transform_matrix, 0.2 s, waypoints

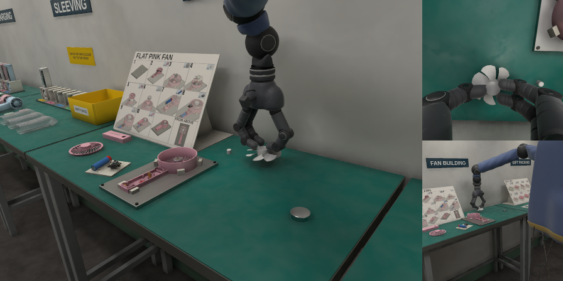R 896 120 45, 0 0 -100, -17 99 0, 19, tips 0 -22 159, 15 19 160, -15 19 160. Base. Camera 359 -445 376, 52 78 -36, 81 -58 -7
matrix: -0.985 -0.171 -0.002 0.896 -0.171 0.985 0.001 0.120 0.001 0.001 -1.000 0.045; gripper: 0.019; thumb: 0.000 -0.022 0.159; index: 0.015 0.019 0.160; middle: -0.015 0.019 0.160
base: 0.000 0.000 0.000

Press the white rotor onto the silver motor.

matrix: -0.994 -0.113 -0.007 0.858 -0.113 0.994 0.002 0.148 0.007 0.003 -1.000 0.052; gripper: 0.004; thumb: 0.000 -0.017 0.156; index: 0.015 0.015 0.159; middle: -0.015 0.015 0.159
base: 0.000 0.000 -0.001
